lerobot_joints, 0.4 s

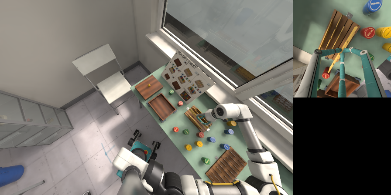R joints 128 61 -108 98 -80 90 59, 573 -296 96, 0 0 -100, -92 40 0, 0, tips 0 -7 199, 4 3 198, -4 3 199. Torso joints 163. Base. Camera 255 18 909, 31 18 -93, 49 -87 -1
{"j1.pos": 128.0, "j2.pos": 60.9, "j3.pos": -108.2, "j4.pos": 97.9, "j5.pos": -79.5, "j6.pos": 90.5, "j7.pos": 59.0, "grip.pos": 0, "thumb_x.pos": 0.0, "thumb_y.pos": -6.6, "thumb_z.pos": 198.6, "index_x.pos": 3.7, "index_y.pos": 3.4, "index_z.pos": 198.3, "middle_x.pos": -3.7, "middle_y.pos": 3.4, "middle_z.pos": 198.8, "t1.pos": 162.7, "forward.pos": 0.0, "left.pos": 0.0, "turn_left.pos": 0.0}

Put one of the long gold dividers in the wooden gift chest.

{"j1.pos": 127.3, "j2.pos": 49.2, "j3.pos": -105.7, "j4.pos": 99.9, "j5.pos": -76.3, "j6.pos": 89.2, "j7.pos": 72.3, "grip.pos": 23, "thumb_x.pos": 0.0, "thumb_y.pos": 18.8, "thumb_z.pos": 187.5, "index_x.pos": -25.6, "index_y.pos": -15.2, "index_z.pos": 182.1, "middle_x.pos": 26.1, "middle_y.pos": -15.4, "middle_z.pos": 181.2, "t1.pos": 161.3, "forward.pos": 0.0, "left.pos": 0.1, "turn_left.pos": 0.0}
